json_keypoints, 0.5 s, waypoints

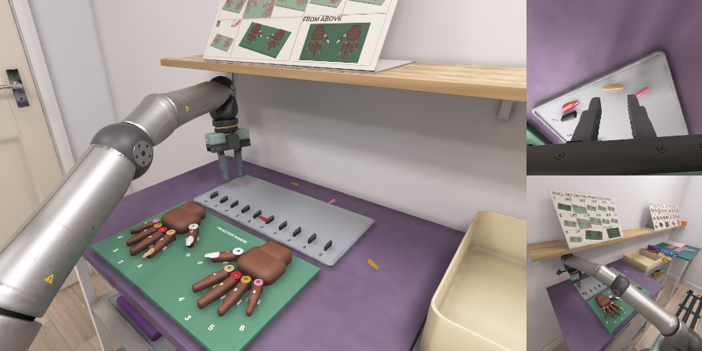R 682 206 41, -6 -16 -98, 93 -36 0, 31. Base. Camera 125 -398 414, 68 60 -42, 65 -76 -2
{"arm": {"points": [690.0, 225.8, 159.3, 658.4, 215.3, 41.2, 706.0, 197.0, 41.1]}, "base": [0.0, 0.0, 0.000]}

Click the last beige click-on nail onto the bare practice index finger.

{"arm": {"points": [688.1, 222.8, 136.9, 656.4, 212.4, 18.8, 704.1, 194.1, 18.7]}, "base": [0.0, -0.7, 0.000]}
